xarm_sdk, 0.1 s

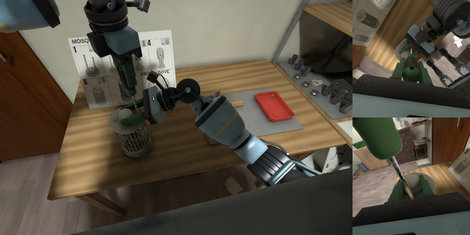R 511 75 946, 1 95 -31, 100 -2 -1, 40. L 508 36 1089, 2 0 -100, -88 -47 -1, 33. Base. Head -12 52. Camera 173 -15 1336, 60 -13 -79, -21 -98 0
right.set_servo_cartesian([511.4, 74.9, 945.6, -177.8, -72.2, 86.9])
right.set_gripper_position(311)
left.set_servo_cartesian([508.0, 35.7, 1088.5, -179.2, -0.7, -61.8])
left.set_gripper_position(251)
base.move(0.0, 0.0, 0.0)
head.move(-12.0, 52.1)

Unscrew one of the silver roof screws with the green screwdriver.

right.set_servo_cartesian([511.3, 74.8, 945.8, -178.1, -72.2, 87.2])
right.set_gripper_position(9)
left.set_servo_cartesian([506.6, 33.9, 1086.5, -179.6, -1.0, -34.3])
left.set_gripper_position(1)
base.move(-0.1, 0.0, 0.0)
